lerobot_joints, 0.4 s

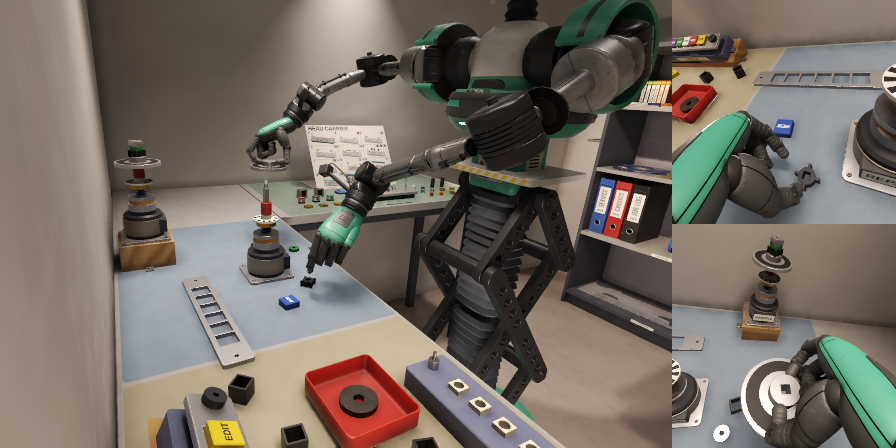R joints 88 90 -104 122 49 -44 82, 459 -336 218, 15 31 -94, 91 -42 0, 19, tips 17 23 107, 17 69 108, 6 45 62, -10 43 56, -22 42 51. L joints 68 9 -109 89 -155 83 -34, 449 -56 56, 22 -26 -94, -76 -65 0, 19, tips 15 -23 124, 16 -71 125, 7 -44 74, -10 -40 66, -22 -39 60. Torso joints 349. Base. Camera 798 660 408, -46 -83 -31, -88 47 5
{"right_j1.pos": 88.3, "right_j2.pos": 89.6, "right_j3.pos": -103.5, "right_j4.pos": 121.7, "right_j5.pos": 48.6, "right_j6.pos": -44.0, "right_j7.pos": 82.3, "right_grip.pos": 20, "right_thumb_x.pos": 16.5, "right_thumb_y.pos": 23.1, "right_thumb_z.pos": 106.7, "right_index_x.pos": 17.1, "right_index_y.pos": 69.0, "right_index_z.pos": 108.1, "right_middle_x.pos": 6.5, "right_middle_y.pos": 44.7, "right_middle_z.pos": 62.4, "right_ring_x.pos": -10.0, "right_ring_y.pos": 42.5, "right_ring_z.pos": 55.8, "right_little_x.pos": -21.9, "right_little_y.pos": 42.1, "right_little_z.pos": 50.6, "left_j1.pos": 68.2, "left_j2.pos": 8.7, "left_j3.pos": -109.1, "left_j4.pos": 88.8, "left_j5.pos": -154.9, "left_j6.pos": 83.5, "left_j7.pos": -33.8, "left_grip.pos": 20, "left_thumb_x.pos": 15.2, "left_thumb_y.pos": -23.1, "left_thumb_z.pos": 124.3, "left_index_x.pos": 15.5, "left_index_y.pos": -70.6, "left_index_z.pos": 125.5, "left_middle_x.pos": 6.6, "left_middle_y.pos": -43.5, "left_middle_z.pos": 74.5, "left_ring_x.pos": -9.8, "left_ring_y.pos": -40.5, "left_ring_z.pos": 66.3, "left_little_x.pos": -21.6, "left_little_y.pos": -38.9, "left_little_z.pos": 59.8, "t1.pos": 349.0, "forward.pos": 0.0, "left.pos": 0.0, "turn_left.pos": 0.0}

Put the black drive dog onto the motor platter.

{"right_j1.pos": 93.9, "right_j2.pos": 75.4, "right_j3.pos": -105.7, "right_j4.pos": 122.1, "right_j5.pos": 45.5, "right_j6.pos": -53.9, "right_j7.pos": 95.2, "right_grip.pos": 4, "right_thumb_x.pos": 17.0, "right_thumb_y.pos": 33.1, "right_thumb_z.pos": 102.7, "right_index_x.pos": 18.5, "right_index_y.pos": 57.0, "right_index_z.pos": 103.1, "right_middle_x.pos": 6.5, "right_middle_y.pos": 44.8, "right_middle_z.pos": 63.2, "right_ring_x.pos": -10.5, "right_ring_y.pos": 42.1, "right_ring_z.pos": 56.4, "right_little_x.pos": -21.5, "right_little_y.pos": 42.1, "right_little_z.pos": 50.5, "left_j1.pos": 68.2, "left_j2.pos": 8.7, "left_j3.pos": -109.1, "left_j4.pos": 88.9, "left_j5.pos": -155.1, "left_j6.pos": 83.5, "left_j7.pos": -33.6, "left_grip.pos": 20, "left_thumb_x.pos": 15.4, "left_thumb_y.pos": -22.8, "left_thumb_z.pos": 124.3, "left_index_x.pos": 15.5, "left_index_y.pos": -70.5, "left_index_z.pos": 125.5, "left_middle_x.pos": 6.6, "left_middle_y.pos": -43.6, "left_middle_z.pos": 74.6, "left_ring_x.pos": -9.9, "left_ring_y.pos": -40.6, "left_ring_z.pos": 66.4, "left_little_x.pos": -21.4, "left_little_y.pos": -38.9, "left_little_z.pos": 59.8, "t1.pos": 349.5, "forward.pos": 0.0, "left.pos": -0.1, "turn_left.pos": 0.0}
